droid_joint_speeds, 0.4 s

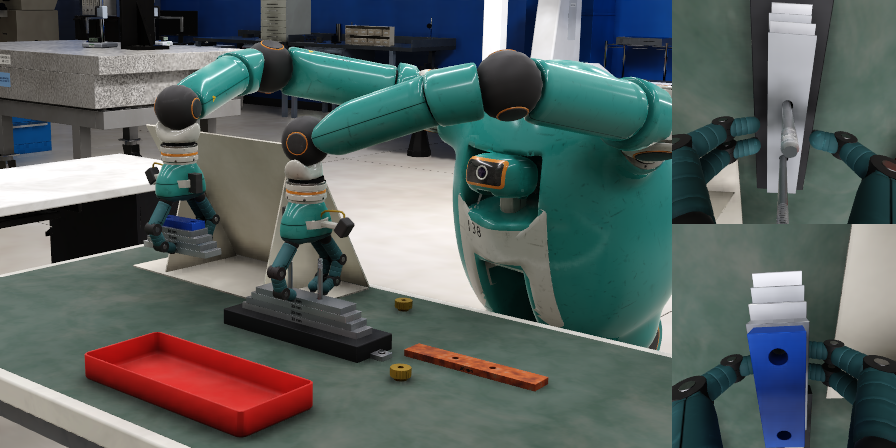R joints 109 62 -95 73 -73 79 20, 589 -284 91, -1 0 -100, -98 -18 1, 29, tips 0 -25 130, 12 21 131, -12 21 131. L joints 121 27 -103 70 -65 70 72, 532 -29 62, 0 0 -100, 98 18 0, 46, tips 0 33 129, 12 -30 131, -12 -30 131. Torso joints 448. Base. Camera 1454 1155 499, -62 -75 -21, -77 64 1

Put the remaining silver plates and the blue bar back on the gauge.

[0.16, -0.05, 0.04, 0.14, 0.00, 0.12, 0.24, 0.88, 0.000, 0.000, 0.000, 0.000, 0.000, 0.000, 0.000, 0.000, 0.000, 0.26, 0.16, 0.16, -0.03, 0.16, 0.34, -0.09, 0.63, 0.000, -0.003, 0.000, 0.000, 0.000, 0.000, 0.000, 0.000, 0.000, 0.000, 0.000, 0.000, 0.000]
